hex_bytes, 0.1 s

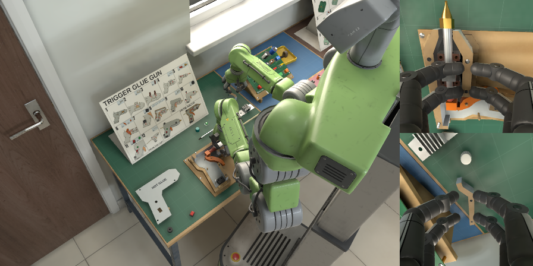R 148 1188 1111, -2 97 23, -99 1 -14, 18, tips 19 -17 147, 18 17 147, -18 18 146, -18 -17 146. L 90 1219 797, 0 100 0, 61 0 -79, 7, tips 18 12 129, 18 -11 130, -18 -11 130, -18 12 130. Base. Camera 2009, 0 81 58, 100 0 0

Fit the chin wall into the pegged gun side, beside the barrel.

800800800800800800DB580080080080080080080080080080080080080480781D800800800FFF800800800800800800800800800800800800800800800
